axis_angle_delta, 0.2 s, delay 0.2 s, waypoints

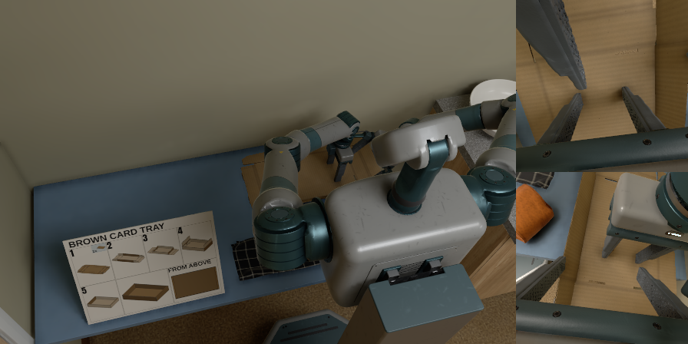R 540 -207 67, 9 55 -83, 99 0 11, 128. L 592 -153 15, 0 0 -100, -100 -1 0, 71. Base. Camera -386 438 1550, 55 -17 -82, -24 -97 4

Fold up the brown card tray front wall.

right position: -0.1 0.0 0.1; rotation: -0.97 0.01 -0.23 0.5; gripper: 12.8
left position: 0.0 0.1 -0.4; rotation: -0.69 -0.05 -0.72 0.3; gripper: 7.1
base: 0.0 0.0 0.0
